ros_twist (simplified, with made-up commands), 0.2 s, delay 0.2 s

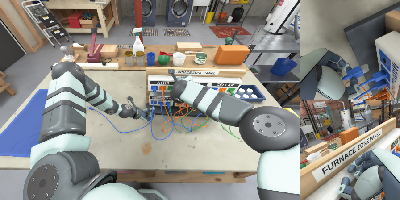R 635 176 262, 57 66 -49, 77 -64 4, 5, tips 14 27 91, 15 52 92, 5 37 63, -8 33 56. L 513 243 71, 82 -57 -2, 7 7 99, 2, tips 13 -28 91, 15 -48 93, 5 -38 52, -9 -37 46. Base. Head 31 49. Camera 119 44 677, 56 34 -75, 52 -86 0

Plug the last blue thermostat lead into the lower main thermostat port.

right_twist: {linear: {x: 0.002, y: 0.002, z: 0.006}, angular: {x: 0.00, y: 0.00, z: 0.00}}
right_gripper: {position: 0.005}
right_thumb: {thumb_x: 0.000, thumb_y: 0.000, thumb_z: 0.000}
right_index: {index_x: 0.000, index_y: 0.000, index_z: 0.000}
right_middle: {middle_x: 0.001, middle_y: -0.002, middle_z: -0.005}
right_ring: {ring_x: 0.000, ring_y: 0.000, ring_z: 0.000}
left_twist: {linear: {x: 0.000, y: 0.000, z: 0.000}, angular: {x: 0.00, y: 0.00, z: 0.00}}
left_gripper: {position: 0.000}
left_thumb: {thumb_x: 0.000, thumb_y: 0.000, thumb_z: 0.000}
left_index: {index_x: 0.000, index_y: 0.000, index_z: 0.000}
left_middle: {middle_x: 0.000, middle_y: 0.000, middle_z: 0.000}
left_ring: {ring_x: 0.000, ring_y: 0.000, ring_z: 0.000}
cmd_vel: {linear: {x: 0.000, y: 0.000}, angular: {z: 0.00}}
head: {pan: 0.00, tilt: 0.00}
